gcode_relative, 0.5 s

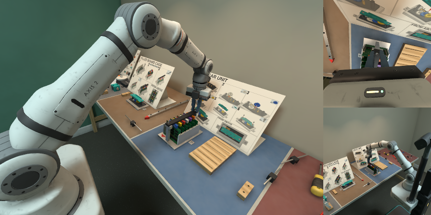R 705 90 128, 0 0 -100, 35 -94 0, 15. Base. Camera 171 -338 517, 51 70 -51, 82 -58 3

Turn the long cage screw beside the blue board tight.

G91 G1 X-8.9 Y-0.8 Z30.2 A0.0 B0.0 C16.7 S15.3
